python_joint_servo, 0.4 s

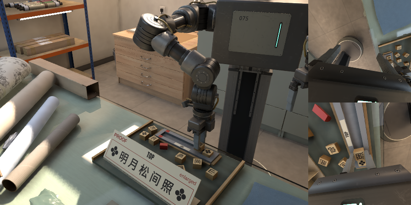R joints 94 18 -116 104 -65 -2 105, 481 -144 58, 0 0 -100, -94 35 0, 29. L joints 131 21 -127 125 -52 21 -136, 431 173 254, 0 0 -100, 58 -82 0, 110. Torso joints 687. Camera 1316 -33 678, -83 -29 -48, -33 94 0
right.servo_j([1.640, 0.316, -2.028, 1.819, -1.131, -0.039, 1.838])
right.gripper.move(0.029)
left.servo_j([2.292, 0.358, -2.216, 2.186, -0.912, 0.363, -2.372])
left.gripper.move(0.110)
torso.move(0.687)

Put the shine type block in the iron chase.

right.servo_j([1.630, 0.311, -2.030, 1.816, -1.126, -0.056, 1.847])
right.gripper.move(0.020)
